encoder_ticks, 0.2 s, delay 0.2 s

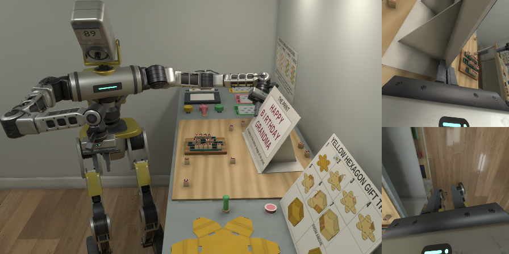R joints 86 27 -80 96 -93 98 78, 445 -79 106, 0 0 -100, -15 -99 0, 28. L joints 127 119 -107 57 -55 97 -54, 222 646 108, 68 -50 -53, -22 -84 50, 1. Torso joints 357. Base. Camera 1612 -113 790, -86 27 -43, 31 95 -3
3021,2352,1139,3146,987,3167,2932,28,3495,3403,827,2701,1420,3153,1434,1,357,0,0,2048

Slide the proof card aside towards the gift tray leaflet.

3021,2352,1139,3146,987,3166,2932,28,3505,3405,821,2718,1416,3146,1447,0,357,0,0,2048
